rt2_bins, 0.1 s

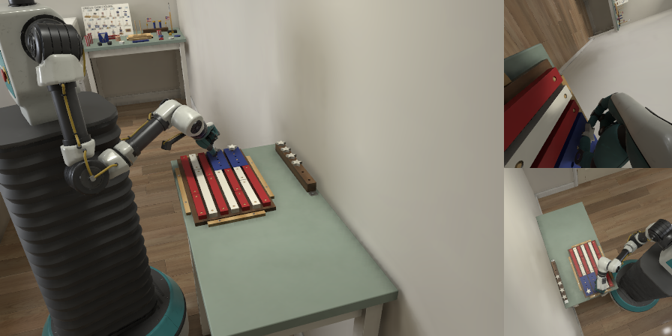R 413 -211 32, 51 -16 -84, 33 94 2, 9, tips 19 31 106, 18 63 108, 7 45 64, -10 43 57, -22 42 52. Base. Camera -209 -1294 663, 51 71 -49, 80 -60 -4

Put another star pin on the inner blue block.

0 128 128 128 128 128 128 225 128 128 128 128 128 128 128 128 129 128 128 129 128 128 128 128 128 128
